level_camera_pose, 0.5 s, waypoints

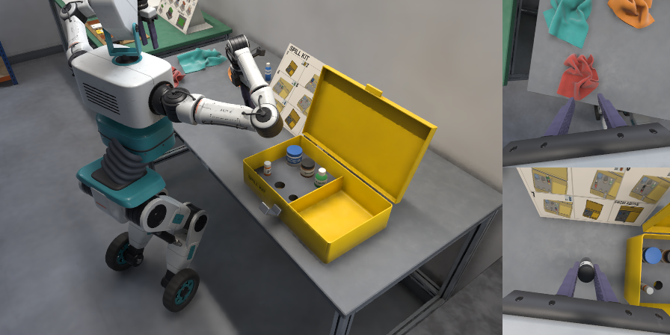R -7 830 1307, 16 98 9, 48 0 -88, 33. L -452 765 1729, 5 100 7, 81 0 -58, 56. Base. Camera 994, -1 65 76, 100 1 0
R498708577516598509548500412033 L387691682505600507581500442056 B500500500

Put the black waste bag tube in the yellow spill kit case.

R511706553518598504523500403027
